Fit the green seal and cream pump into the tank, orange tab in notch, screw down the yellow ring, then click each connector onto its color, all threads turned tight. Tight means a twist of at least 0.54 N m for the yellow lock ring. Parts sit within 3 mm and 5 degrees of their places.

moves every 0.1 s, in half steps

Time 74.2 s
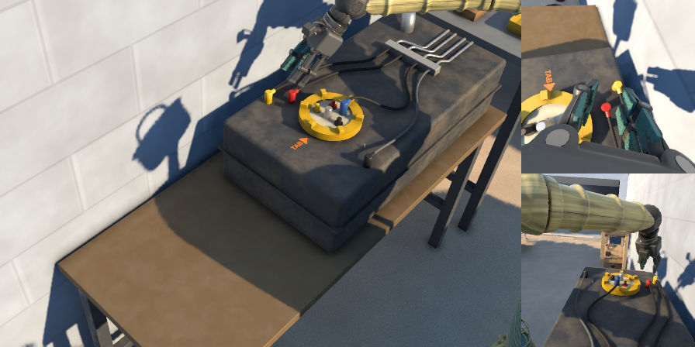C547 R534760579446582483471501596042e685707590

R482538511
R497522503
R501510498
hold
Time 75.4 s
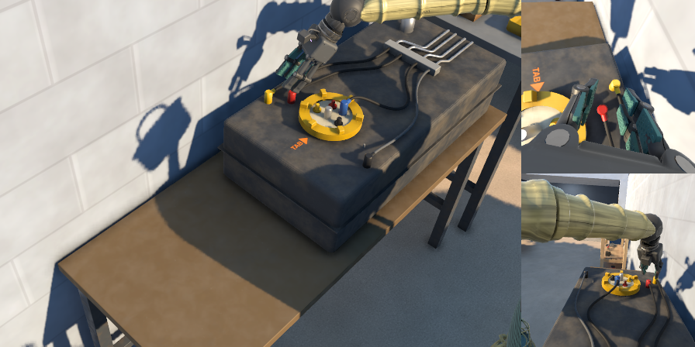C547 R532766581445582484472500596042e683708590

R501528498
R498534499
R500528500
R501518498
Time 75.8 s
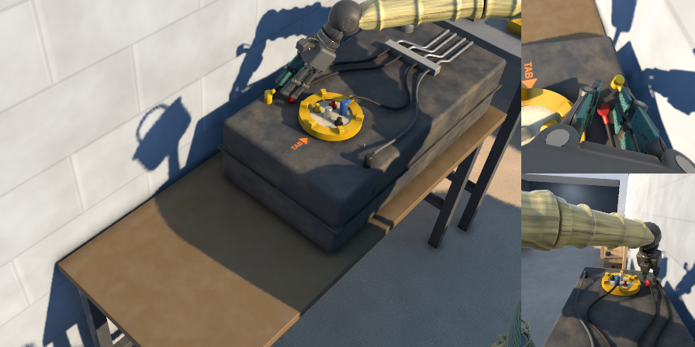C547 R532773581445582484472500596031e682710591

R501506498
hold
R501498498500502500470
hold
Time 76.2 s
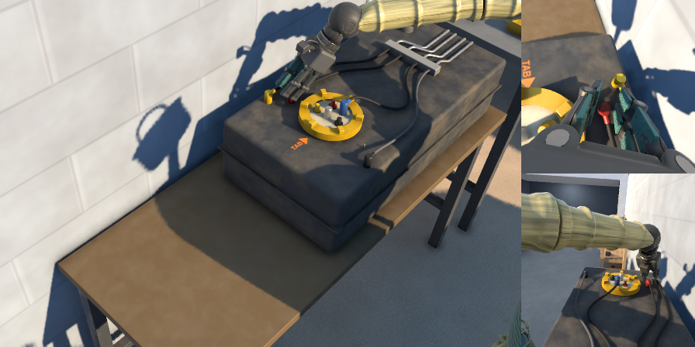C547 R532774581445582484472500596028e682710591

R501498498500500500500
hold
hold
R500494500
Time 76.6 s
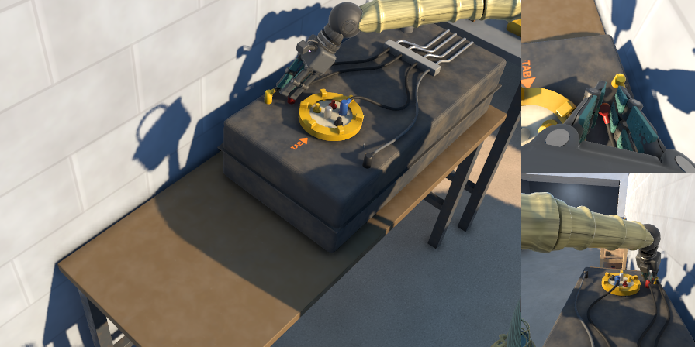C547 R532774581445582484472500596019e682710591

R500484500
R502464499
R508448494
R531436488
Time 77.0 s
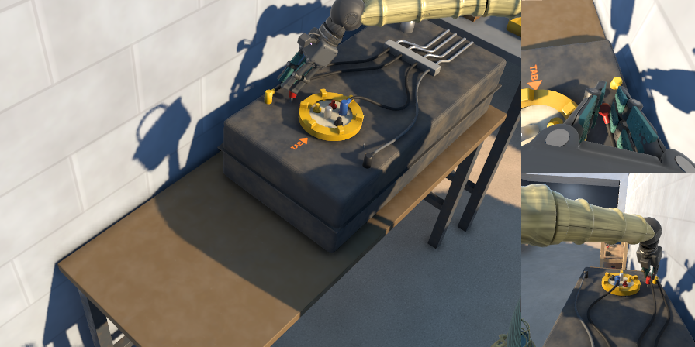C547 R532767581445582484472500596019e684709590

R558434482
R580440478
R589452475
R592468471
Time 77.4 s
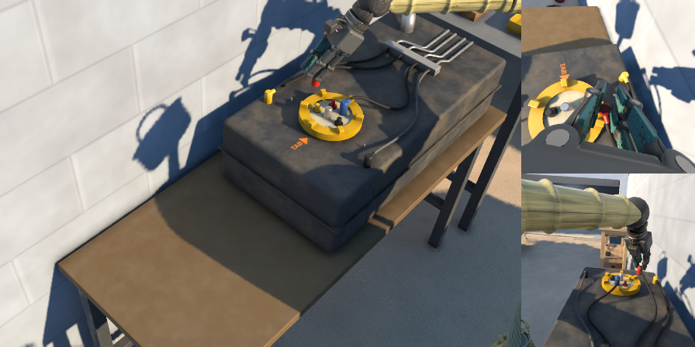C547 R548754577444582485473499596019e700711591

R590482473
R569504479
R544522486
R519524493
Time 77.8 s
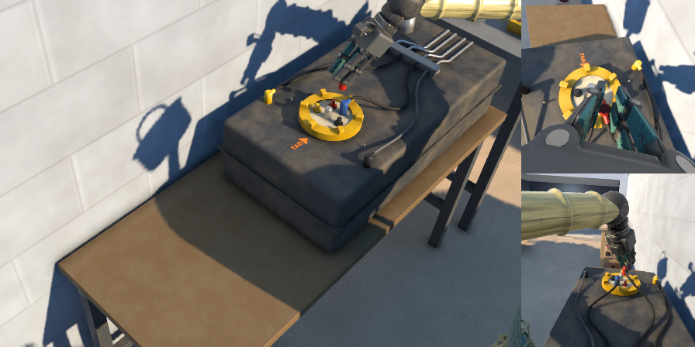C547 R562753572444582484473500596019e714720593

R505516497
R501508498
hold
hold
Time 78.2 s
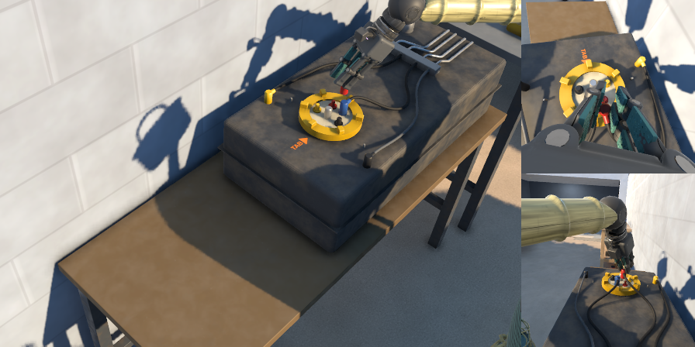C547 R564757572445582484472500596019e715721593

hold
hold
R495500496
R487504496
R477512493
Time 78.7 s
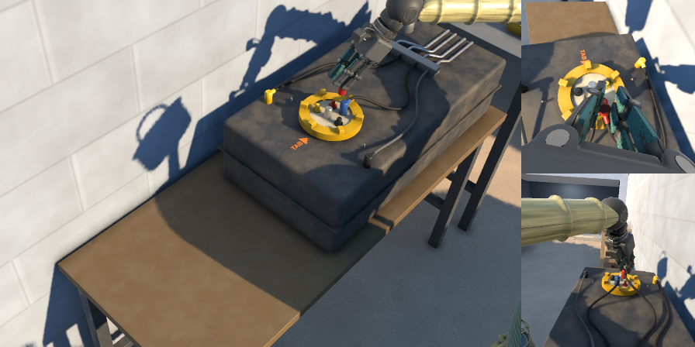C547 R562757572445582484472500596019e713720593

R471518491
R477522493
R489524497
R496522499
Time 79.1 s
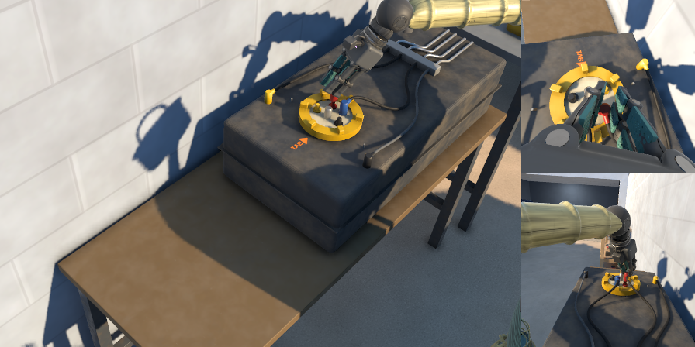C547 R558763571445582484472500596019e709718593

R501522498
R501522498
R501528498
R500532500
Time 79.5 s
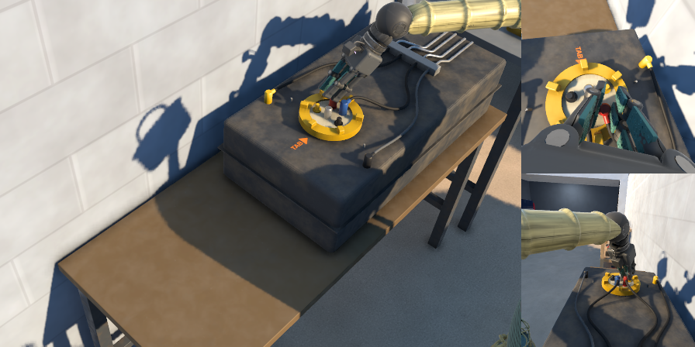C547 R558766571444582485472499596019e709719593

R498538499
R498534499
R498538499
R498530499
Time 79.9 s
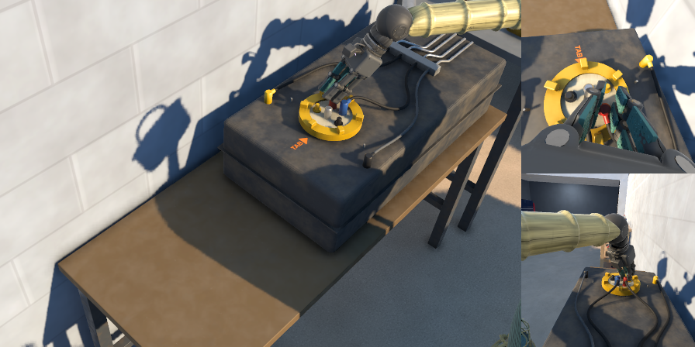C547 R558767571444581485472499596019e709719593

R498520499
R498510499
R498500499
R498498499
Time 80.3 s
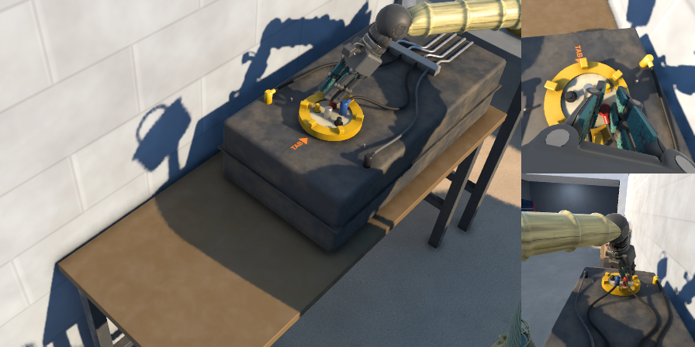C547 R558767571445582484472500596019e709719593

hold
hold
R501500498500500500510
R501500498500500500508
R500494500
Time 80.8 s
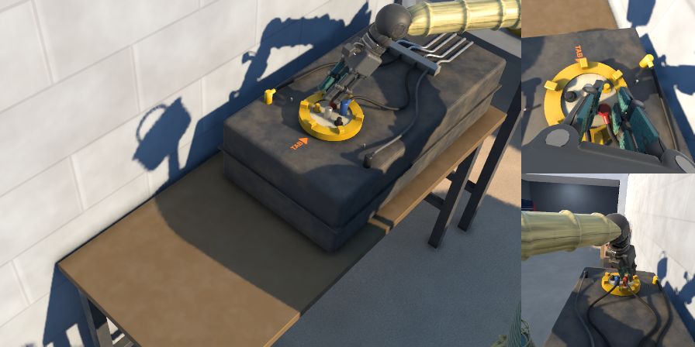C547 R558767571445582484472500596030e709719593

R498486499
R492468500
R481454501500498500506
R448454507500496500500
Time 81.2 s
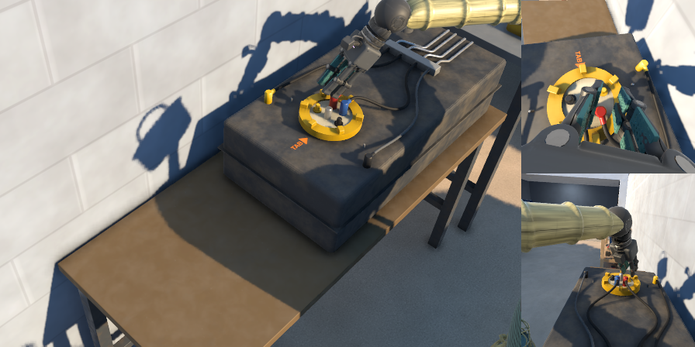C547 R556761571445582484472500596033e707716592

R416466516500496500504
R389482523500496500500
R377492526500496500504
R382508523502496501500
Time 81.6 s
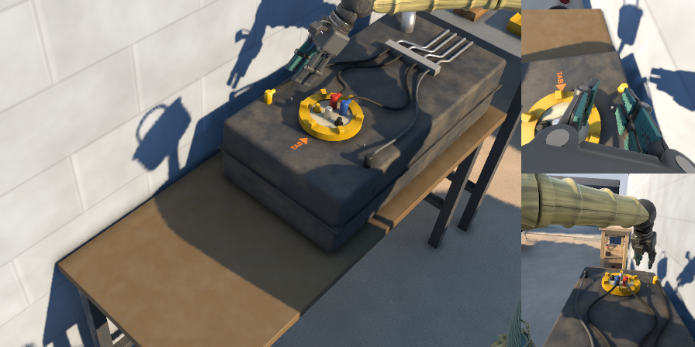C547 R537756575446582482469501595040e685705589

R391522522501496502503
R424536517501496502500
R457542510
R484532504
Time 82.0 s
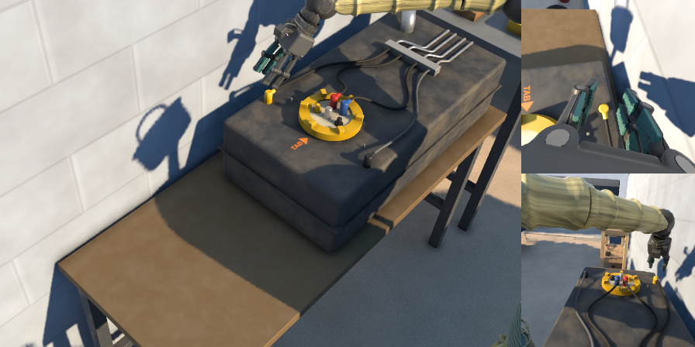C547 R516763580447582480465500594044e667705586

R496518501
R501508498
hold
hold
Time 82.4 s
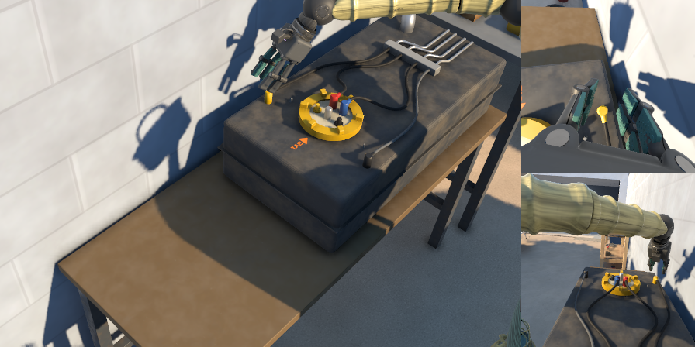C547 R516766580446582480465500594044e666706586

hold
hold
hold
R502498499
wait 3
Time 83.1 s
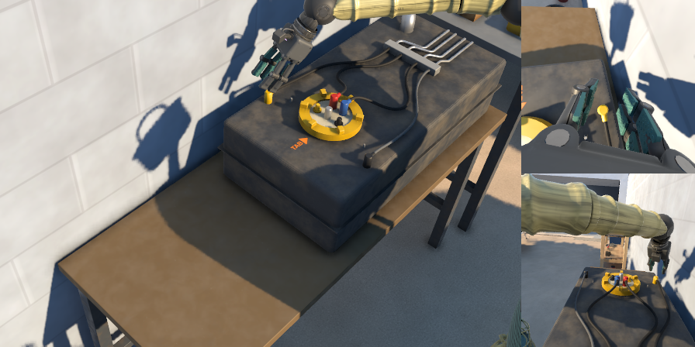C547 R516765580446582481466500594044e667706586

R500506500500500500493
R501514502498500499487
R501528502
R502536501500500500500
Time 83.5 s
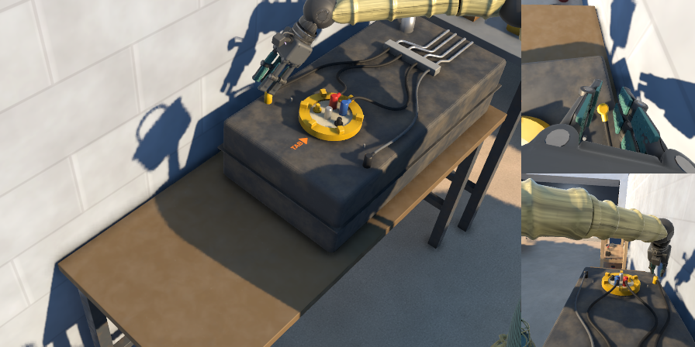C547 R516769580446582480465501594031e666708587

R501530498
R501516498
hold
hold
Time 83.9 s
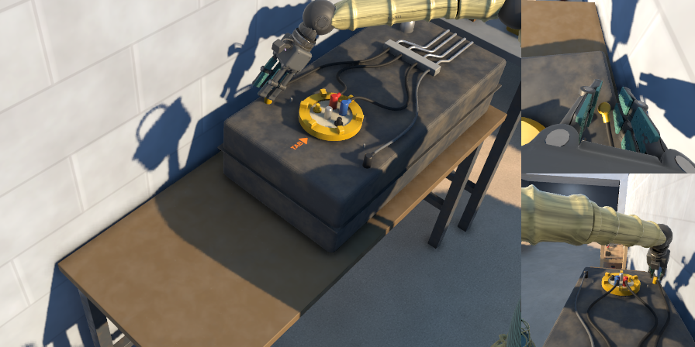C547 R516773580446582480465500594031e666709587

R501500498500500500469
hold
hold
hold
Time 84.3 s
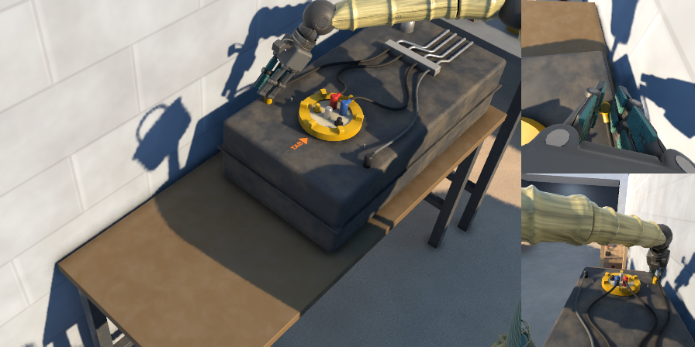C547 R517774580446582480465500594019e666710587

R499498498
R499492498
R501484498
R502468499
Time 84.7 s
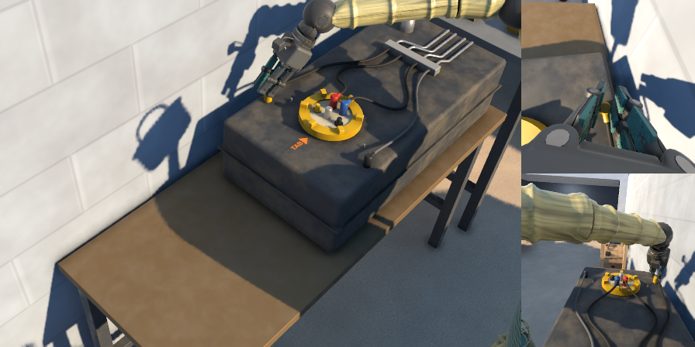C547 R517771580446582480465500594019e666709587

R507454498
R526444489
R549442481
R570444475
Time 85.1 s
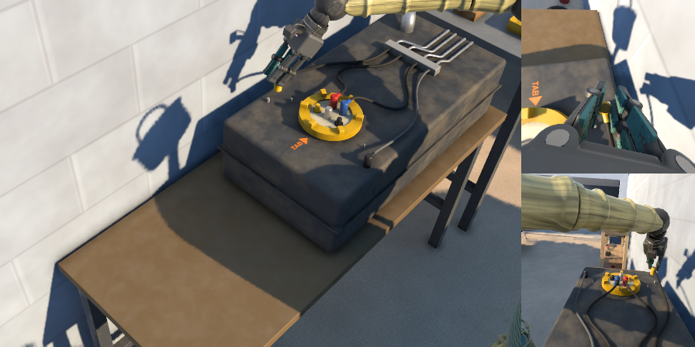C547 R524759578446582480466500594019e673706588

R582452470
R589464468
R591472469
R591482469
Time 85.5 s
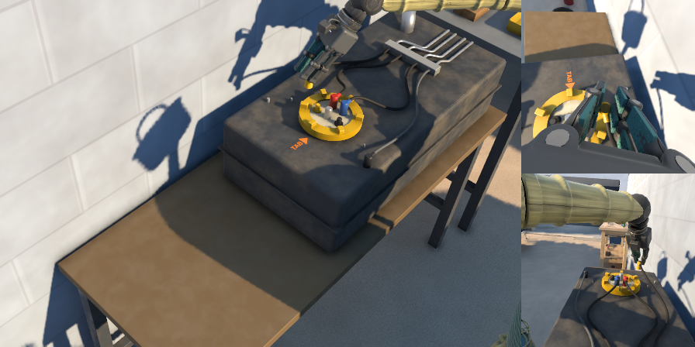C547 R544752571445581480466500594019e692707590

R584494471
R563512479
R538524486
R517524493
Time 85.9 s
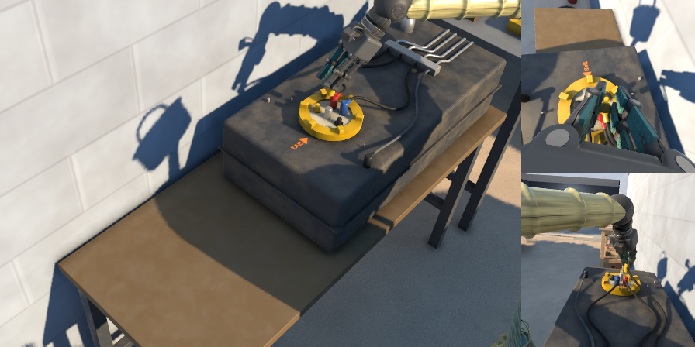C547 R555754567446582480466500594019e705714592

R506516495
hold
hold
hold
R494502500
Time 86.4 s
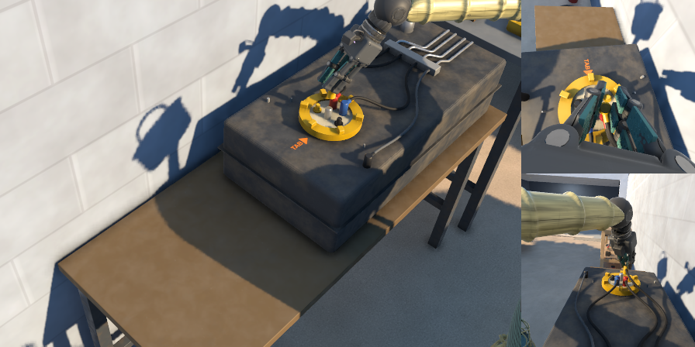C547 R556756567446582480465500594019e706715592

R485504500
R474508496
R466514496
R470522497
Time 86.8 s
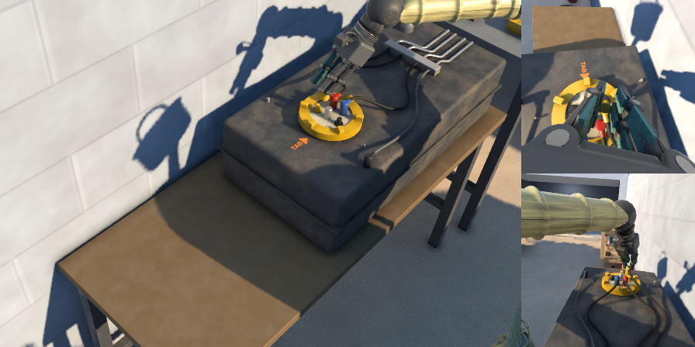C547 R551758567446582480465501594019e701712592

R482526499
R492524498
R499522498
R501522498
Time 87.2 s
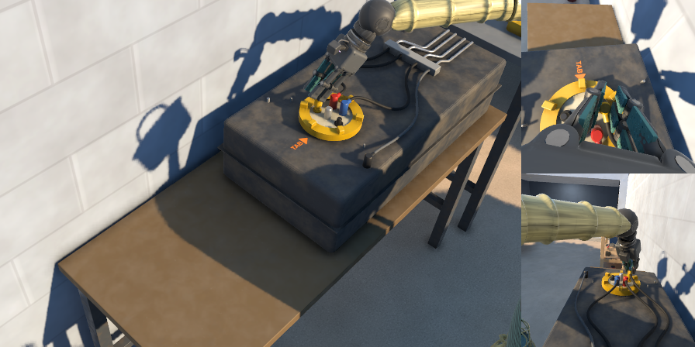C547 R548764567446582480465501594019e698712592

R500526500
R500534500
R500536500
R500540500
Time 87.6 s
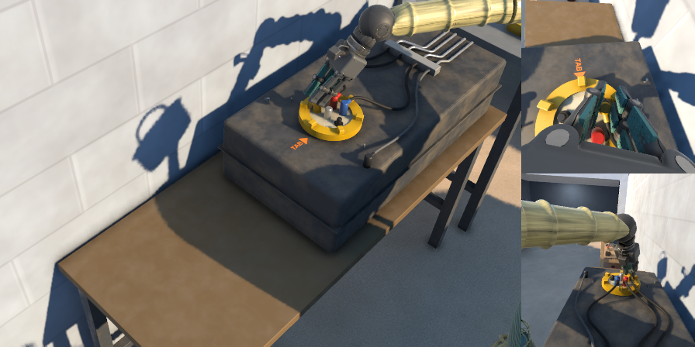C547 R548767566445581480465500594019e699714592

R499536502
R499528502
R499518502
R499508502
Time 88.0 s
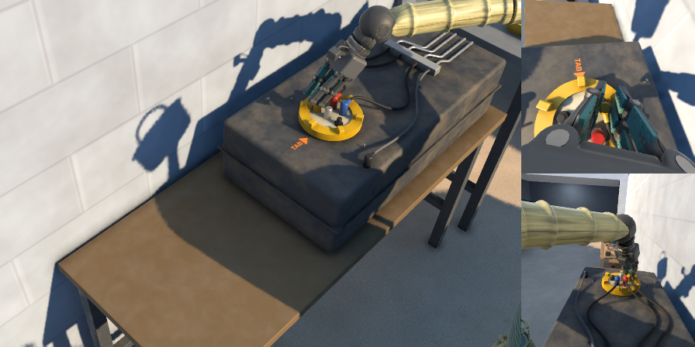C547 R548767566445581480465499594019e699714592

R499500502
R499498502
hold
hold
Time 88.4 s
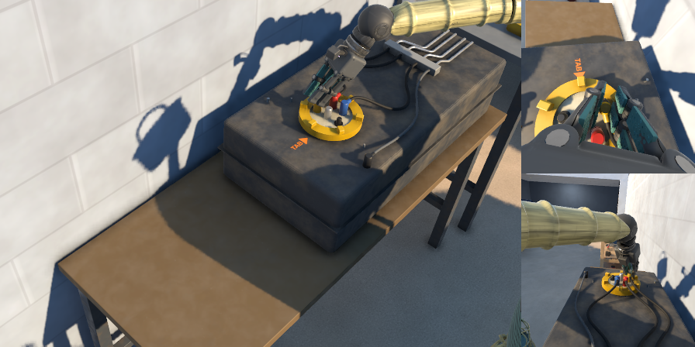C547 R548767567446582480466500594019e698713592

R500498500501500498510
R500498500501500498508
R501494498
R501486496
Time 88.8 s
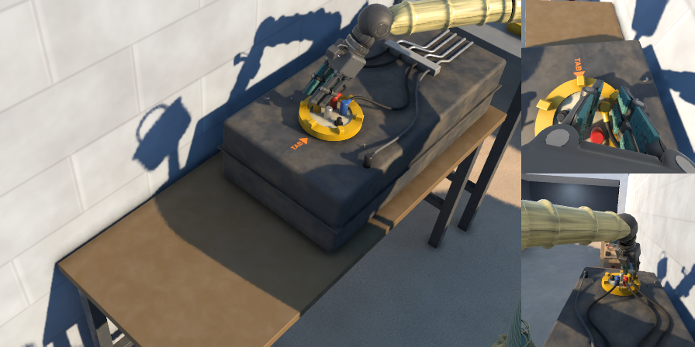C547 R548767567447582480466501594027e698713592

R504470493
R508460486502500501505
R524458461
R542464435500500500504
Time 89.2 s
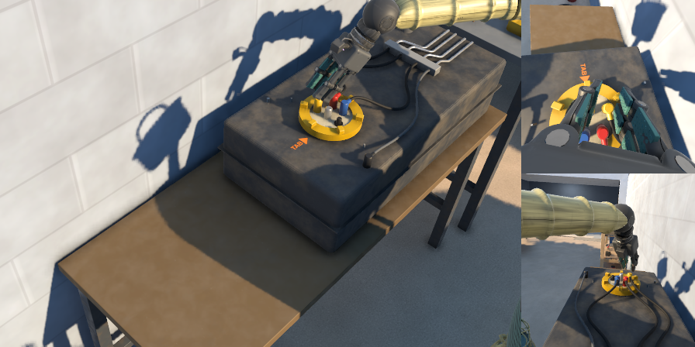C547 R551759563446582480466500594033e701711592

R557476415
R563486402500498500500
R566496397
R566506399498498499506
